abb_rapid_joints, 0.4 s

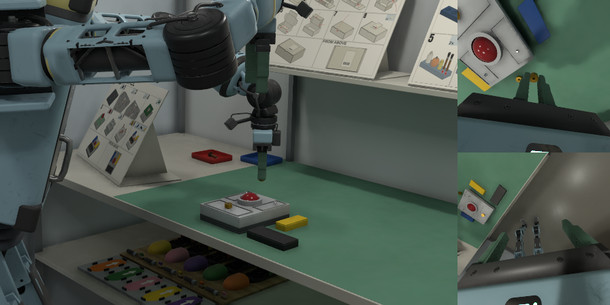R joints 108 35 -68 102 -82 113 -111, 445 -168 1172, 0 0 -100, 0 -100 0, 110. L joints 103 38 -115 76 -85 64 25, 550 298 868, 1 1 -100, 21 98 1, 17. Torso joints 486. Base. Camera 211 -1503 1362, 13 96 -23, 99 -13 2
T_ROB_R: MoveAbsJ [108.3,35.0,-67.6,102.0,-81.8,113.0,-110.8], vmax, fine, tool0;
T_ROB_R: g_MoveTo 110.0;
T_ROB_L: MoveAbsJ [103.3,38.4,-115.2,76.0,-85.3,64.1,24.8], vmax, fine, tool0;
T_ROB_L: g_MoveTo 17.0;
Set_torso [486.1];
Set_base [0.0,0.0,0.0];

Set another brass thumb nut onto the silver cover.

T_ROB_R: MoveAbsJ [108.4,34.9,-67.6,102.0,-81.8,113.0,-110.7], vmax, fine, tool0;
T_ROB_L: MoveAbsJ [107.1,39.8,-117.6,83.2,-85.4,64.2,78.5], vmax, fine, tool0;
T_ROB_L: g_MoveTo 12.1;
Set_base [0.0,0.2,0.0];
